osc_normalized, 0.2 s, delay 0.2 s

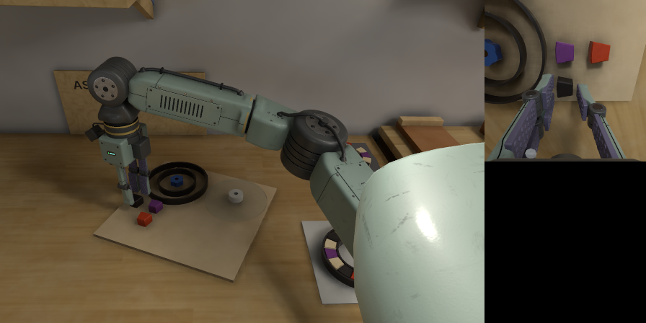R 650 451 47, 0 0 -100, -92 39 0, 29. Base. Camera 44 261 543, 82 -5 -57, -4 -100 3

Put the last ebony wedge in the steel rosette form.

[0.001, 0.000, -0.009, 0.000, 0.000, 0.000, 0.51, 0.000, 0.000, 0.000]
